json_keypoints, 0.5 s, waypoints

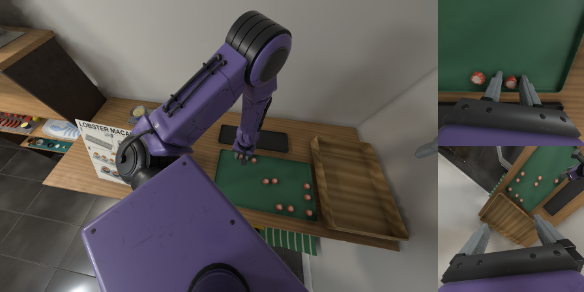R 467 -161 1278, 0 0 -100, 0 100 0, 94. L 393 218 841, 0 0 -100, -47 88 0, 38. Base. Head 49 60. Camera 94 50 1517, 33 37 -87, 75 -66 0
{"right": {"points": [467.3, -160.7, 1397.8, 467.5, -217.6, 1277.7, 467.3, -103.6, 1277.8]}, "left": {"points": [393.2, 218.1, 960.9, 379.0, 243.0, 840.8, 406.4, 192.1, 840.9]}, "base": [0.0, 0.0, 0.000], "head": [0.849, 1.050]}

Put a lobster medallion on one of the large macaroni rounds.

{"right": {"points": [467.3, -160.5, 1397.7, 467.5, -217.4, 1277.7, 467.3, -103.4, 1277.8]}, "left": {"points": [393.3, 218.0, 975.1, 383.7, 234.5, 855.0, 402.0, 200.4, 855.1]}, "head": [0.846, 1.049]}
